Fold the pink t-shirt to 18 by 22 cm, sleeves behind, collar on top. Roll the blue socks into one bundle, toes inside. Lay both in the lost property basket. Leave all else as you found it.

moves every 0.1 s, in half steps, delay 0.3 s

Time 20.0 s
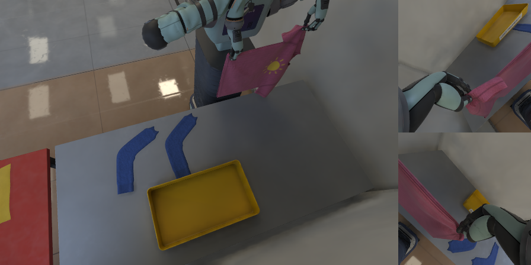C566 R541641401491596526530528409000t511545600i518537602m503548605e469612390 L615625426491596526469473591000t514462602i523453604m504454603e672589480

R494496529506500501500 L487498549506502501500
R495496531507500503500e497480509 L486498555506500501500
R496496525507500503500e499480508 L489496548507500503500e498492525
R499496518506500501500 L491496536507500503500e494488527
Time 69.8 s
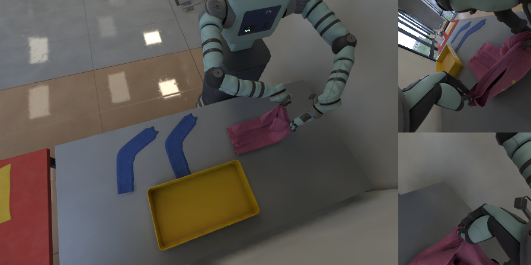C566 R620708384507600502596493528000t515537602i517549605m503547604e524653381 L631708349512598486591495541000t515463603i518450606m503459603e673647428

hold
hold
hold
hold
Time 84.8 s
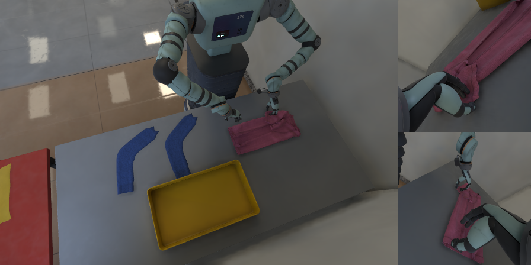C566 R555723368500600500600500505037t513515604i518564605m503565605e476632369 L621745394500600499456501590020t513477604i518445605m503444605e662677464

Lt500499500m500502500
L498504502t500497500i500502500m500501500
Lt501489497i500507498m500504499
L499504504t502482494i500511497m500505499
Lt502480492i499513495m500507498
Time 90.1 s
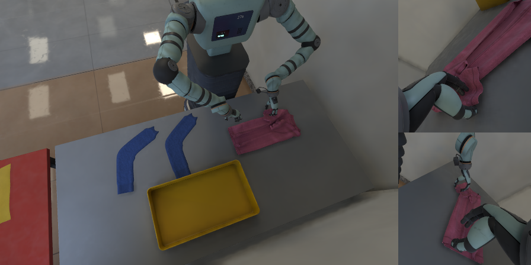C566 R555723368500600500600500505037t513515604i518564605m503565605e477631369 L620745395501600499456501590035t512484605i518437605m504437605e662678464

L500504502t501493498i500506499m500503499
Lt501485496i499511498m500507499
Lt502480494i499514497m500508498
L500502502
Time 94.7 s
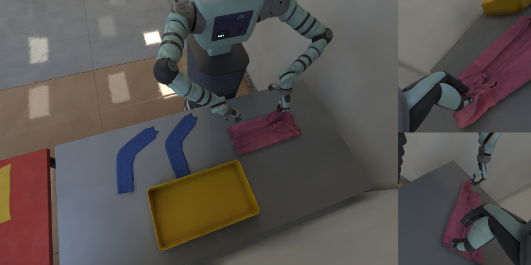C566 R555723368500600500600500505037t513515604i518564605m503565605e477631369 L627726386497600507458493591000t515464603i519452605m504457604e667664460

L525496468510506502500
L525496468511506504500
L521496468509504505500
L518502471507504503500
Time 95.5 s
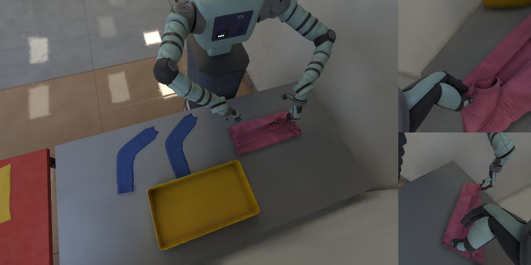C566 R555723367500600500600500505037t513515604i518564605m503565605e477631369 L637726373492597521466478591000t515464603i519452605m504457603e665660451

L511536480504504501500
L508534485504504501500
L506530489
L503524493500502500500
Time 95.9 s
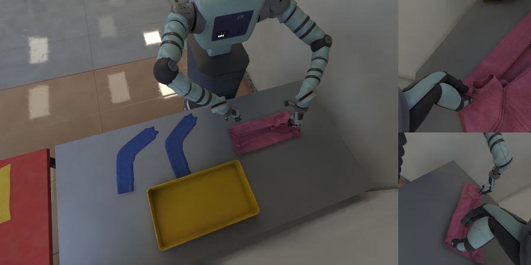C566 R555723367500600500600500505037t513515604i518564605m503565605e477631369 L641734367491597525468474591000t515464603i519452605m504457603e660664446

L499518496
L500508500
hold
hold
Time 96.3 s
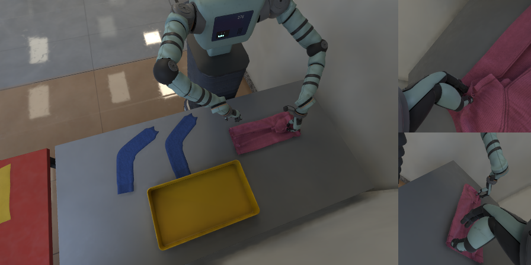C566 R555723367500600500600500505037t513515604i518564605m503565605e476631369 L642740365491596526470472591000t515464603i519452605m504457603e657668443

L498498500
hold
hold
hold
L496500511498500498500
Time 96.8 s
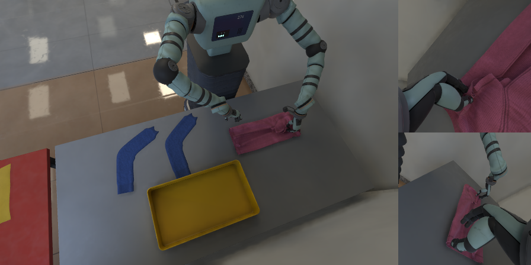C566 R555723368500600500600500505037t513515604i518564605m503565605e476631369 L642741365491596526470473591000t515464603i519452605m504457603e657668443

L495504517493500497500e508500513
L493506517491500497500e508504515
L493506517491500497500e506506515
L494504513491500497500
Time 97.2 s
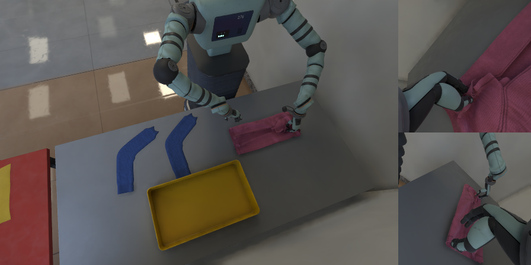C566 R555723367500600500600500505037t513515604i518564605m503565605e476631369 L641742366493597524470475592000t515464603i519452605m504457603e658668445

L497500509491500497500i497521490
L497498505491500497500t501481491i497516493m499503498
L498496502493500497500t499495498i498507497m499498500
L500496500494500499500t499510502i500496500m499489502
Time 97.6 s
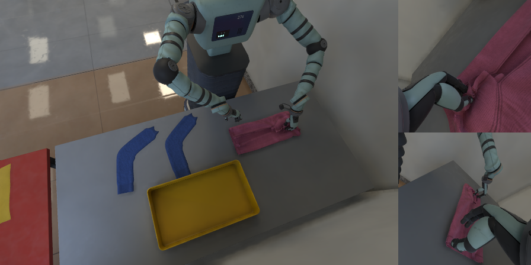C566 R555723368500600500600500505037t513515604i518564605m503565605e476631369 L640743368494598517469482593000t515464603i519452605m504457603e660669449

L500494498494500499500t499507502i501500500m500493502
L500492498493500497500t499514502i501494500m500488502
L499492496493500497500t500506500i500498500m500497500
L499492494493500497500t500508500i500493500m500494500
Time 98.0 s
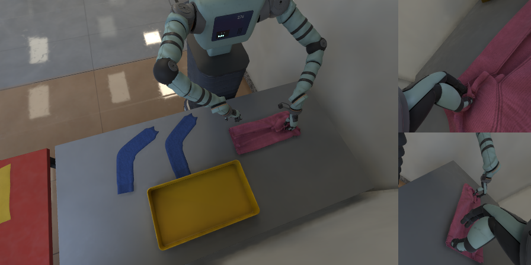C566 R555723368500600500600500505037t513515604i518564605m503565605e476631369 L641743368496599513469487594003t513467604i517450605m503452604e660670450

L501492492494500499500t500509500i500490500m500492500
L502492488491500497500t500508500
L501492482491500497500
L500492474491500497500
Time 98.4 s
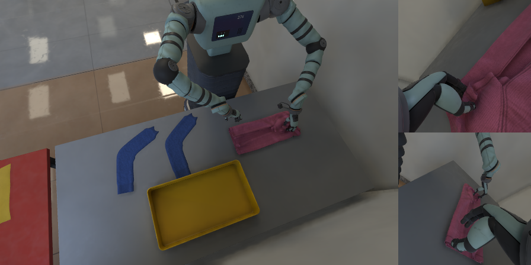C566 R555723368500600500600500505037t513515604i518564605m503565605e477631369 L641742366498600507469492595022t513478605i518444605m503443605e660670451

L501492469490500498500
L498490472490500498500
L494486477491500497500t500501500m500499500
L489478483493506497500
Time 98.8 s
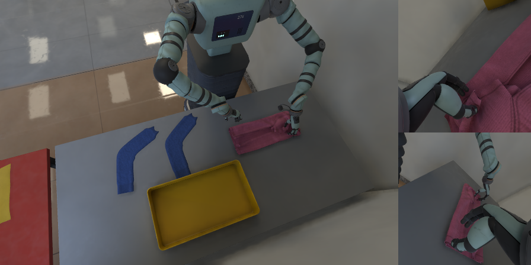C566 R555723368500600500600500505037t513515604i518564605m503565605e477631369 L642741360500600501469499595033t513483605i518438605m503438606e659672449

L484468488493512497500t500501500i500499500
L478460491494516499500
L474454492496516499500t500501500m500499500
L470458490496516499500i500499500
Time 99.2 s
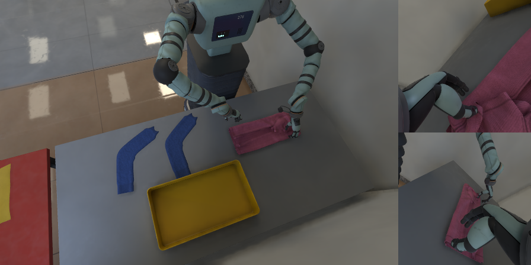C566 R555723367500600500600500505037t513515604i518564605m503565605e476631369 L640737356501600495473505596034t512484605i518437605m503437606e658671447

L468470489496516499500
L466482489497522496500
L462492490499530494500e494484477
L462496490501534494500
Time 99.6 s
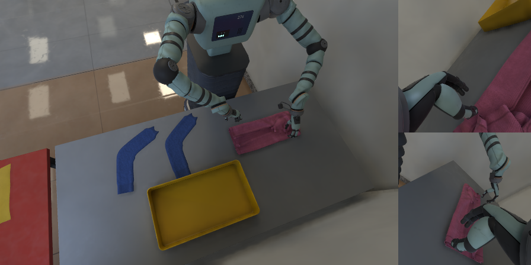C566 R555723368500600500600500505037t513515604i518564605m503565605e476631369 L634729353502600492483508598036t512485605i518436605m503436606e659668446

L460496488501534494500
L457496486499532494500
L455496487499532494500
L451498487501534494500
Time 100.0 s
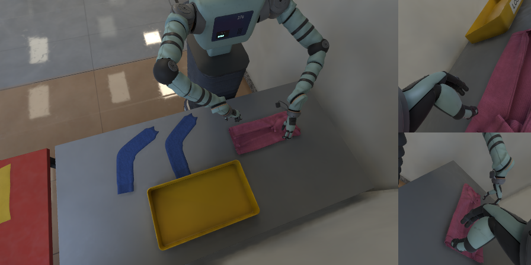C566 R555723367500600500600500505037t513515604i518564605m503565605e476631369 L625728350505600491510508599036t512485605i518436605m503436606e657665441

L451498485501534492500
L449498484501534492500
L445498484501534494500
L443498485501532494500
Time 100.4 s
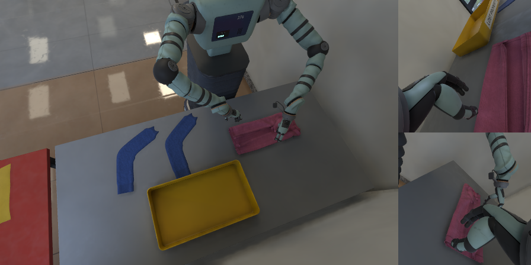C566 R555723368500600500600500505037t513515604i518564605m503565605e476631369 L617728347507599490532507595036t512485605i518436605m503436606e655663436

L441498485499532494500
L439498483499534494500
L437500483501534492500
L434500482501534492500
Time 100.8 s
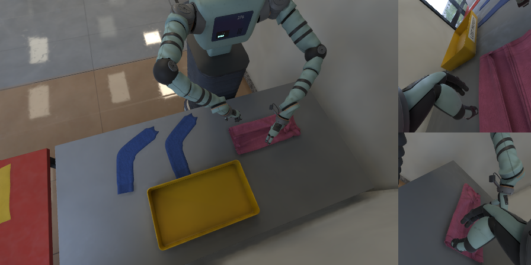C566 R555723367500600500600500505037t513515604i518564605m503565605e476631369 L605729343510599489555504584036t512485605i518436605m503436606e648661428

L432500480499534494500
L430500478499534494500
L428500479499532492500
L426502479499532492500
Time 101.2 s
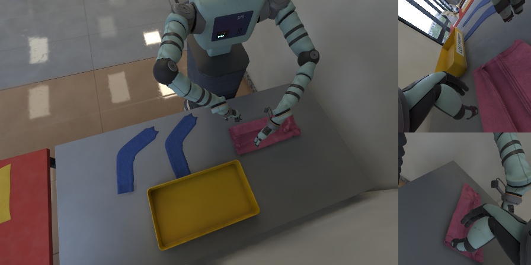C566 R555723367500600500600500505037t513515604i518564605m503565605e476631369 L589730337511598486577500564036t512485605i518436605m503436606e635662419

L430502480499532494500
L456500491499520496500
L486496500
L501496504
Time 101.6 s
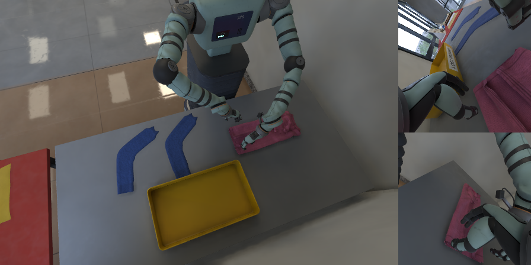C566 R555723367500600500600500505037t513515604i518564605m503565605e476631369 L575731333513598483589496546036t512485605i518436605m503436606e621665413

hold
hold
hold
L503496504
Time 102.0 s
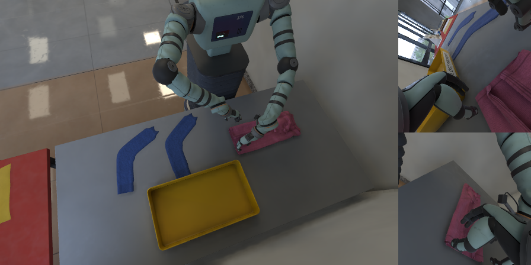C566 R555723367500600500600500505037t513515604i518564605m503565605e476631369 L571731332513598483591495541036t512485605i518436605m503436606e613665412

hold
hold
R511518494500492498500 L498506502502500500500
R520540483501482494500t500499500i500501500 L496514499504502499500t500501500
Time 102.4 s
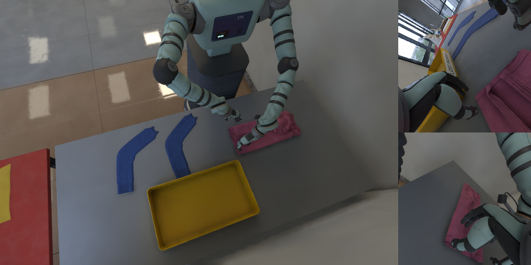C566 R554723367500600500600500505037t513515604i518564605m503565605e476631369 L571731332513598482591495541036t512485605i518436605m503436606e614665412

R519546481501480492500 L491518495504502499500
R513542482501480492500 L491518497504502499500
R510538488501480492500 L494514501504500499500
R507532495501482492500 L497508507
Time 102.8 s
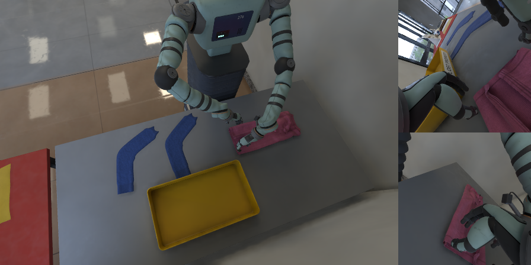C566 R558730364503600501599497516038t513514604i518564605m503565605e475646369 L571734331513598485592494540037t512485605i518436605m503436606e606667411

R504518499499488494500 L499502508e457492499
L503498508500500500500e467492499
L501494508e488496500
hold
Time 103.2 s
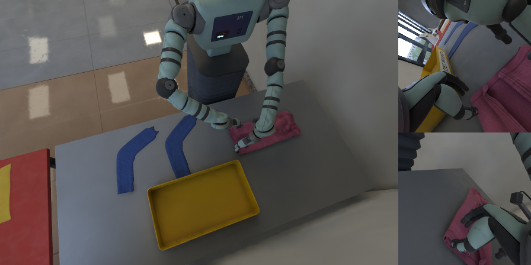C566 R559738362508600503596491528038t513514604i518565605m503565605e474660372 L570737330513598487592493540037t512486605i518436605m503436606e595666410

hold
hold
hold
R503496504
hold
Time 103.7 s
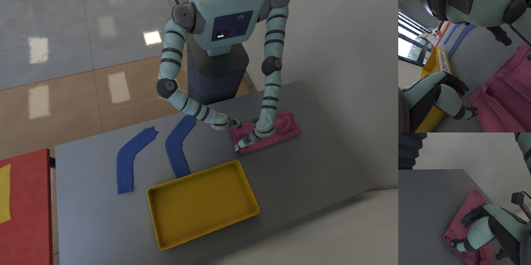C566 R560738362509600503596491528038t513514604i518565605m503565605e474661373 L570737330513598487592493539037t512486605i518436605m503436606e594665410

R503496504
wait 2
R501496504 Le510502498
R501494504 L501492506e532510499
Re501500494 Le548516499
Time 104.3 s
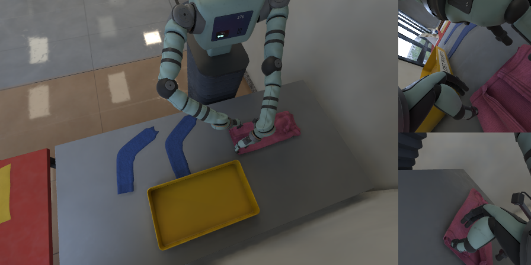C566 R560737362509600503596491528038t513514604i518565605m503565605e474660372 L570737330513598487592493539037t512486605i518436605m503436606e594665410

Re499502492 Le552518496
Re496506490 L503494506e550518494
Re494508487 Le547520493
R500494502e494508485 Le545520491
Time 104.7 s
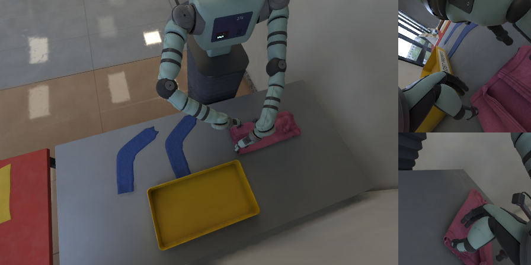C566 R560737362509600503595491528038t513514604i518565605m503565605e474660372 L570737330513598487592493540037t512486605i518436605m503436606e600667410

Re494508485 Le543520487
Re494510485 Le539520488
Re494510485 Le534520487
Re494512485 Le530518487
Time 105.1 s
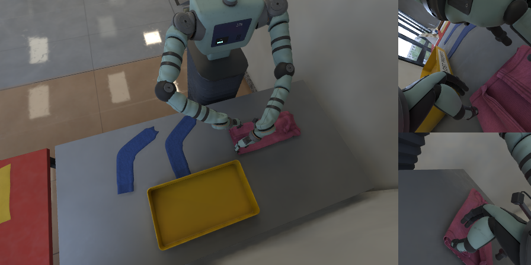C566 R560737362509600503596491528038t513514604i518565605m503565605e472661368 L570737331513598487592493540037t512486605i518436605m503436606e614672408

Re494514487 Le528520486
Re496512486 Le522518488
R500496502e496512488 L501496504e519516489
Re498512490 L501496504e513514490
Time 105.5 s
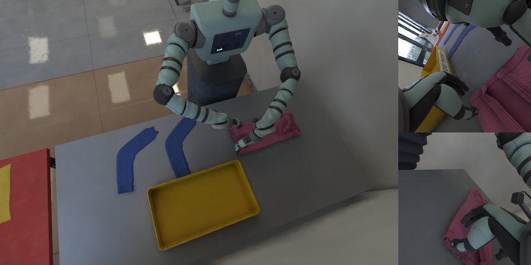C566 R560737362509600503596491528038t513514604i518565605m503565605e471663365 L570737331513598487592493540037t512486605i518436605m503436606e622676405

R501500504e499512492 Le507514493
R501500504e501510496 L500498502
Re502508498
L501498504
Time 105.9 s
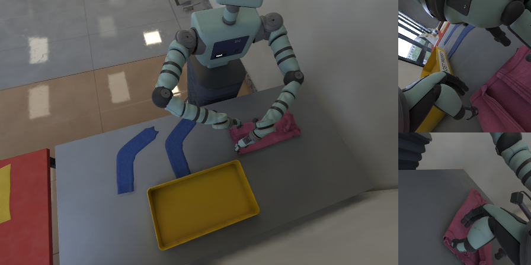C566 R560737362509600503596491528038t513514604i518565605m503565605e469665363 L570737331513598487592493540037t512486605i518436605m503436606e626679403

hold
hold
R501516504 L501518504504500501500
R500534502 L500536502508500501500
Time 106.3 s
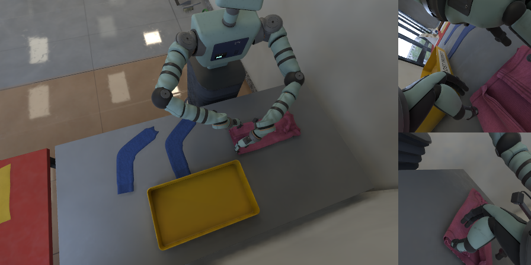C566 R560737362509600503596491528038t513514604i518565605m503565605e469665363 L570737331513598487592493540037t512486605i518436605m503436606e627679403

R500536500 L498536500508502501500
R500528502 L498528500507502503500
R500518502 L500520502509500503500
R501510504 L501510504508500501500
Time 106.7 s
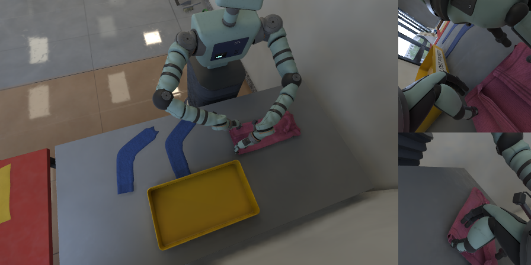C566 R560743362509600503596491528038t513514604i518565605m503565605e470669363 L570743330512599491592492539037t512486605i518436605m503436606e623683403

L501506504
Li500499500
L502506502500500500500t501500500
Ri500499500
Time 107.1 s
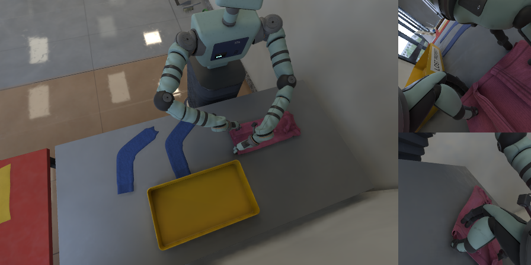C566 R560745362509600502596491528038t512514604i518565605m503565605e471671363 L569745331510599496592492538037t512486605i517437605m503436606e619685402

Li501498501
Li501497501
Rt501502500i500498500m500498500 L505504503t501498500i501500501m500501500
R503506504t501507500i500496500 Lt501494499i500502500m500502499
R505506503t501515498i500490499m500495499 L507506505t501488498i500506499m500504499
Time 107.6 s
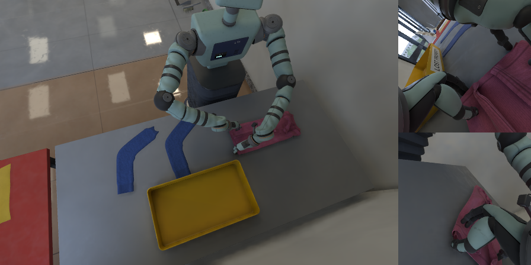C566 R560745362508600502596491528038t512514604i518564605m503565605e471671363 L569745331510599496592493538037t513486605i518437605m503436606e619685402

R507506505t502527493i500484496m500492498 L509506505t501480495i500513497m500507498
R509506505t503531489i499480494m500489497 Lt502474491i500518495m501510497
R507502503i499483495m500490498 L509504505t502476491i500518495m501510497
R503502504t501510496i500490497 L507500505m500509498
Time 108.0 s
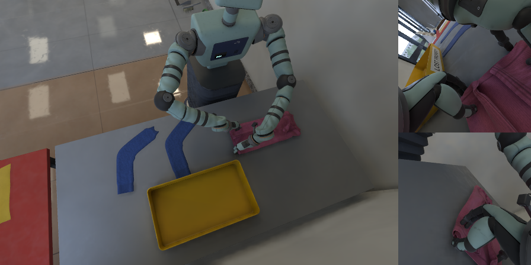C566 R560746362508600503596491528020t513525603i518557604m503559604e471671363 L570746331510599496592493538023t513476603i517441604m503440604e620685403

R503502504t501507498i500492498m500496500 L505500503t502489497i499510498
R503502504t501506499i500493498 L505500503i499511497
R505502503500500502500 Lm500505499
Rt501508498i500492498m500496500 L507502503m501506499
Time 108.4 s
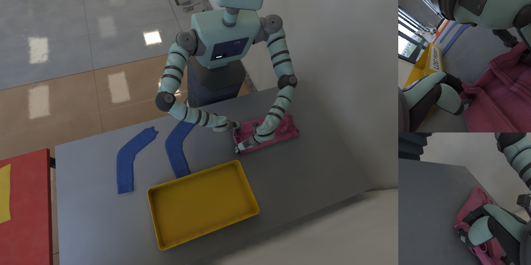C566 R562746363509600503595491528002t514536600i517550603m503552603e472671363 L571746331510599496592492538003t513464600i518449603m504447603e621685403

R505502503t501509497i500491498m500496500 Lt501490496i499511497
L507502505t501491497i499510497
Rt501507498i500492498m501496499 Lt501492498i500509498m500505499
Rt500505499i500494499m501497500 Lt501494498i500508498
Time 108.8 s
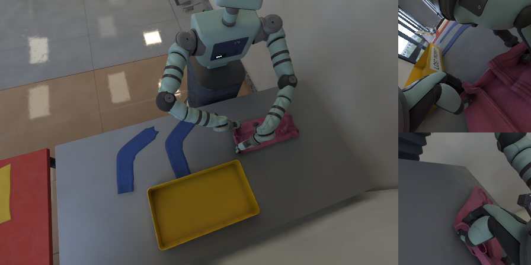C566 R562746363508600503596491528002t514535601i517549603m503551604e473671362 L571746331510599496592492538003t513465601i518449604m504449604e621685403

Rt500506498i499494498 Lt501492498i500509498
Rt501509497i499493497m500496499 Lt501489496i500511496m500506498
R503506504t501512495i499491496m500495498 Lt502485494i500513495m500507497
Rt502520491i499485494m500492497 L507504503t503479490i499517493m500509496
Rt503522489i499484492 Lt503478489i499518492m500510496
Ri500483492m500492496 Lt503477488
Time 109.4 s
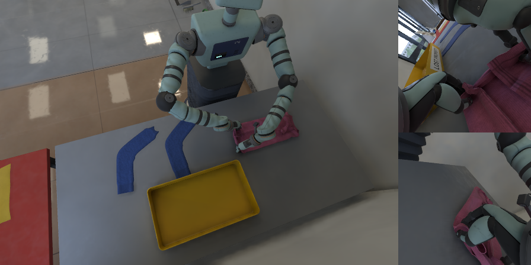C566 R562745363508600503596491528002t514534602i517548604m504550604e473671362 L572746331510599496592492538003t513466602i517450605m504450605e622685403

Rt504523488i501482492m500491496 Li501519492m501511496
Lm501510495
Lt504476487i501519491m501511495
Li497519491
